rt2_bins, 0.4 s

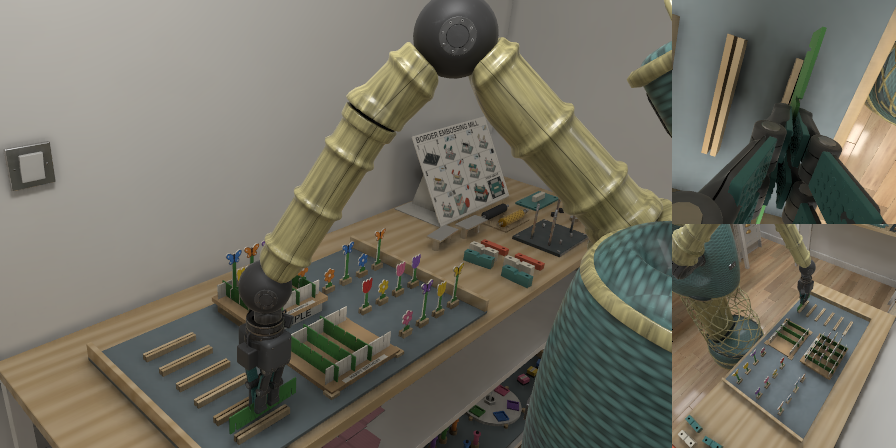R 631 83 78, 1 0 -100, -99 13 -1, 2. Base. Camera 53 749 833, 50 -75 -42, -82 -57 5

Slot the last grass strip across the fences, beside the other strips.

0 129 82 150 128 128 184 255 128 128 128
